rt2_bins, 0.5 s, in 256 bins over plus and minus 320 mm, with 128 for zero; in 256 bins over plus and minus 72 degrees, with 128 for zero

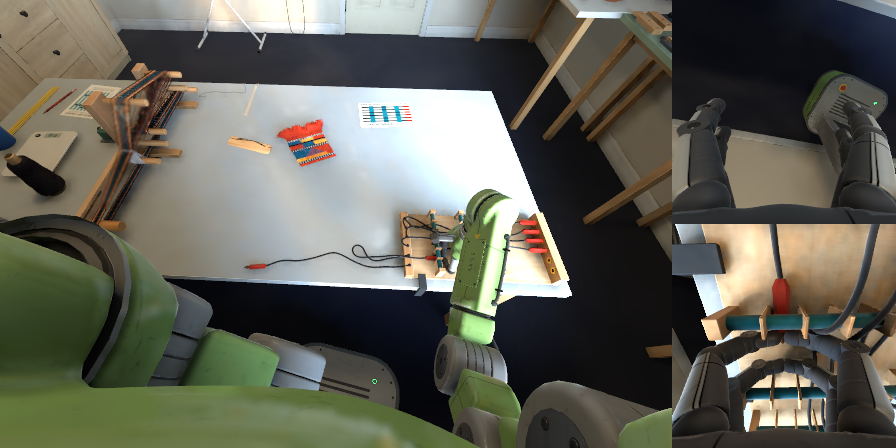R 473 -228 751, 1 -1 -100, 98 19 1, 2, tips 18 -10 130, 18 8 130, -18 5 132, -18 -6 132. L 95 498 821, 0 0 -100, 37 -93 0, 126, tips 18 74 147, 18 -74 147, -18 -74 147, -18 74 147. Base. Camera 97 16 1470, 50 12 -86, 23 -97 0

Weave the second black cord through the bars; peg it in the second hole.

0 129 123 137 97 123 128 255 128 129 128 128 127 128 128 127 128 128 129 128 128 128 128 128 128 128 0 128 128 128 128 128 128 128 128 128 128 128 128 128 128 128
